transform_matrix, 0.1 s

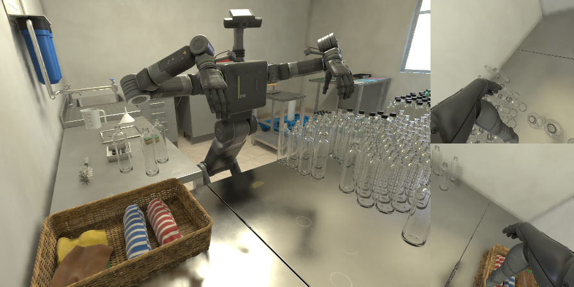R 329 -370 413, 0 0 -100, 97 -25 0, 96, tips 15 -12 123, 21 106 124, 4 105 125, -13 107 122, -28 104 103. L 428 147 412, 0 0 -100, -90 43 0, 96, tips 15 12 123, 21 -106 124, 4 -106 126, -13 -107 121, -28 -105 102. Base. Camera 944 -806 604, -77 52 -38, 57 82 -4
right matrix: 0.249 0.969 0.002 0.329 0.969 -0.249 -0.004 -0.370 -0.003 0.003 -1.000 0.413; gripper: 0.096; thumb: 0.015 -0.012 0.123; index: 0.021 0.106 0.124; middle: 0.004 0.105 0.125; ring: -0.013 0.107 0.122; little: -0.028 0.104 0.103
left matrix: -0.427 -0.904 -0.002 0.428 -0.904 0.427 -0.001 0.147 0.002 0.001 -1.000 0.412; gripper: 0.096; thumb: 0.015 0.012 0.123; index: 0.021 -0.106 0.124; middle: 0.004 -0.106 0.126; ring: -0.013 -0.107 0.121; little: -0.028 -0.105 0.102
base: 0.000 0.000 0.000

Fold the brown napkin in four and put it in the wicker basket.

right matrix: 0.230 0.973 0.002 0.329 0.973 -0.230 0.003 -0.364 0.004 0.001 -1.000 0.413; middle: 0.004 0.106 0.125; ring: -0.013 0.106 0.122; little: -0.028 0.104 0.102
left matrix: -0.427 -0.904 -0.003 0.428 -0.904 0.427 -0.002 0.146 0.003 0.002 -1.000 0.412; index: 0.021 -0.106 0.125; ring: -0.013 -0.106 0.122
